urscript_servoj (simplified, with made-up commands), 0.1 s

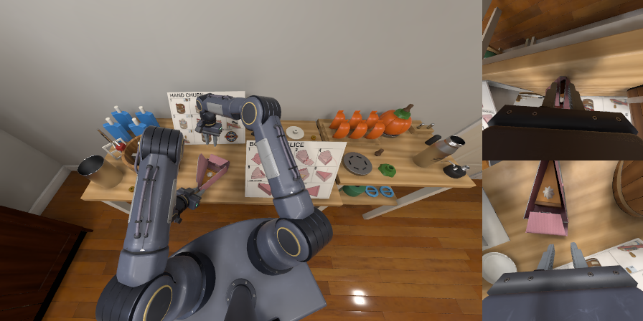R joints -10 67 6 52 -19 72 57, 604 -57 133, -13 10 -99, 58 82 0, 32. L joints -29 76 -38 129 -36 -72 7, 414 64 28, 53 -55 -65, 72 69 0, 22. Torso joints 560. Base. Camera 41 -24 781, 52 -18 -83, -33 -94 0
right: servoj([-0.1677, 1.1699, 0.1103, 0.9127, -0.3340, 1.2640, 0.9903])
right: rq_move(181)
left: servoj([-0.5095, 1.3340, -0.6589, 2.2478, -0.6276, -1.2552, 0.1175])
left: rq_move(204)
set_torso([0.560])
set_base([0.000, 0.000, 0.0000])

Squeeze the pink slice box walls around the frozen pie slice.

left: servoj([-0.5074, 1.3339, -0.6601, 2.2446, -0.6303, -1.2538, 0.1198])
left: rq_move(211)
set_base([0.000, 0.000, -0.0001])
